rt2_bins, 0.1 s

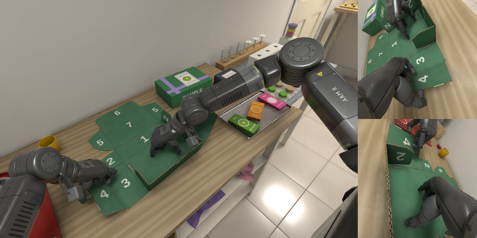R 525 -14 16, 2 1 -100, 55 84 2, 58, tips 15 -6 124, 12 91 127, 6 44 74, -10 40 66, -22 39 60. L 531 222 38, -5 20 -98, -24 95 21, 29, tips 18 -16 107, 16 -77 108, 6 -44 74, -10 -40 66, -22 -39 60. Base. Camera 167 179 585, 57 -43 -70, -63 -77 -4

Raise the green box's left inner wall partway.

0 128 127 128 128 128 128 108 128 128 128 129 129 128 128 128 128 128 128 128 128 128 128 128 134 134 119 126 129 194 128 128 128 128 128 128 128 128 128 128 128 128 128 128 128 128 128 128
